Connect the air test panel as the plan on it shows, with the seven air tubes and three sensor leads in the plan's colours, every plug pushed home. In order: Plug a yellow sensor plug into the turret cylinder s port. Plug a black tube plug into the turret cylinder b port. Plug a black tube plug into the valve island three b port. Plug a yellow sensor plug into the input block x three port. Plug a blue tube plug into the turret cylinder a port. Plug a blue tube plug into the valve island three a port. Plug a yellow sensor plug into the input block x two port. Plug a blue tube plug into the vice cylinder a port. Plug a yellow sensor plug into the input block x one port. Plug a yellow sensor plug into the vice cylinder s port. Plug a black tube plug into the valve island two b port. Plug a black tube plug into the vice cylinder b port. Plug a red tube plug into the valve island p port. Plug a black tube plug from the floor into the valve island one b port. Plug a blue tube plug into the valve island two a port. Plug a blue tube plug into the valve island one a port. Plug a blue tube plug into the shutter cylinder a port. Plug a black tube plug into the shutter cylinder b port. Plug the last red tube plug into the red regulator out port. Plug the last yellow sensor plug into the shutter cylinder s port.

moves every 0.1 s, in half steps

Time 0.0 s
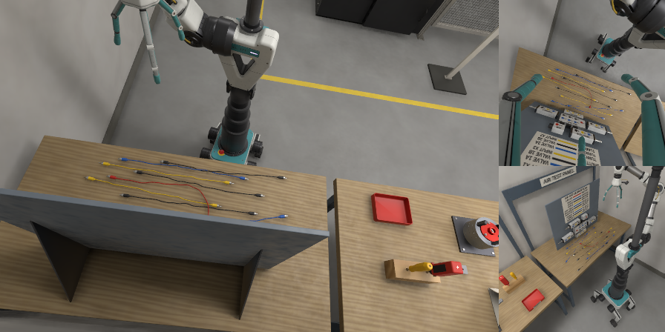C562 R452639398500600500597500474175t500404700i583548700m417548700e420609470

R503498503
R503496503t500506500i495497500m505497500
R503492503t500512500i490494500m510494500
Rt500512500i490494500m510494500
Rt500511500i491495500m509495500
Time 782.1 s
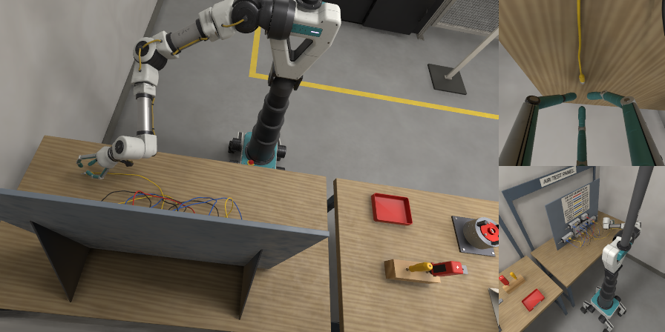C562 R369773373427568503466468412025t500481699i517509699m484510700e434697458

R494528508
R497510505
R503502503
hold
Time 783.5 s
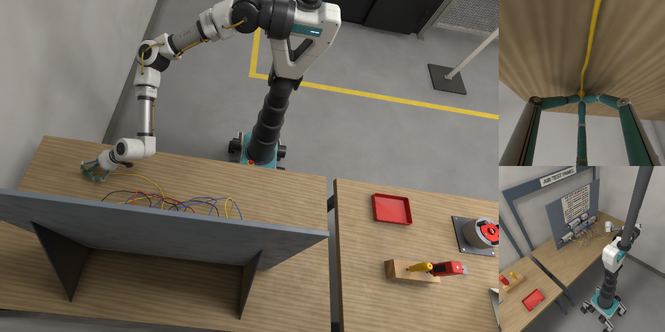C562 R366786373427568495476467409006t500489697i507505697m493504697e436701460

R503510503500498500500i507503503
Rt500498501
Rt500498501
Ri503501501
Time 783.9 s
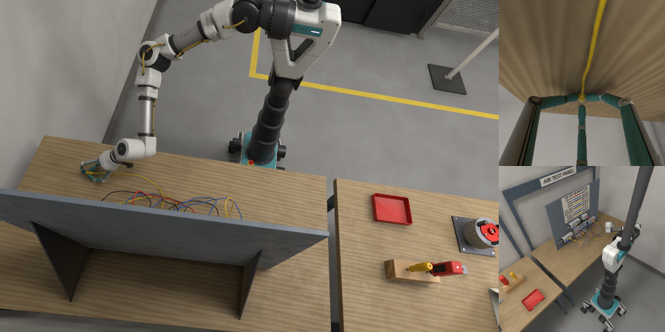C562 R366787373427568494477467409017t500485699i512508699m487508699e436701460

hold
Rt500497501i504501501
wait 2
Rt500514498i483489493
hold
Rt500510498i486490494m500500501
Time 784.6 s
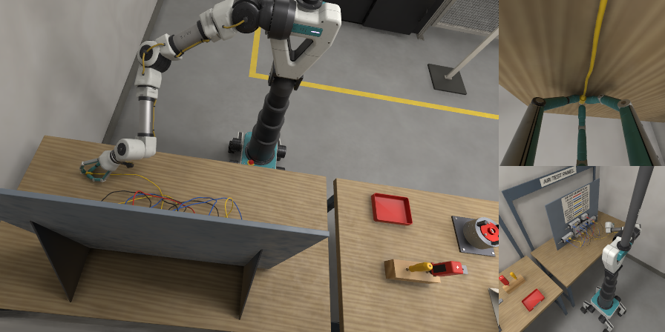C562 R366787373427568494477467409012t500490699i506510698m486508699e436702460

Rt500507498i492486495
Ri496485496
hold
Rt500508497i496486496
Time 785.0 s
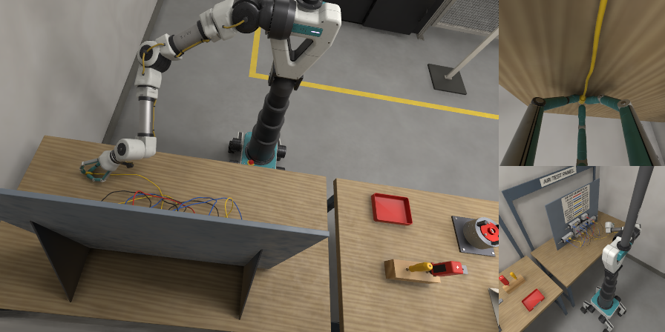C562 R366787373427568494477467409012t500489700i506509698m486508700e436702460

hold
Rt500509497
hold
hold
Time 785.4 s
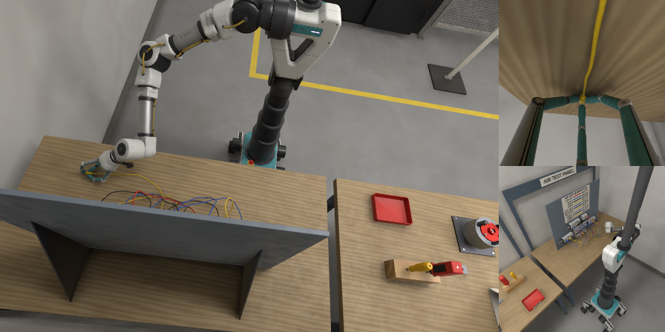C562 R366787373427568494477467409012t500489699i508509698m486508700e436702460

R502496501
R502490501
R504476501
R507454502500498500500e482470511
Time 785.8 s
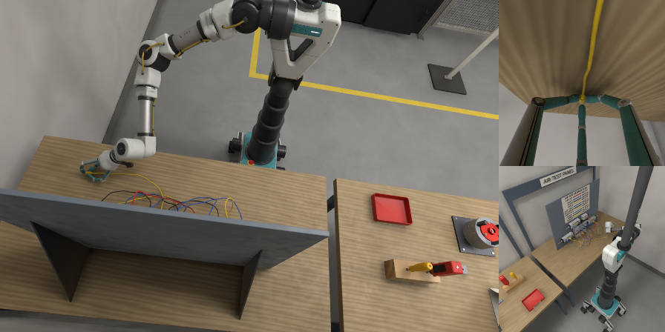C562 R366785373427568494476467409012t500489700i508508698m486508700e436701460

R520424503498490501500e467442530
R532400503496484499500e455414548
R544384502494478500500
R553380497496472499500
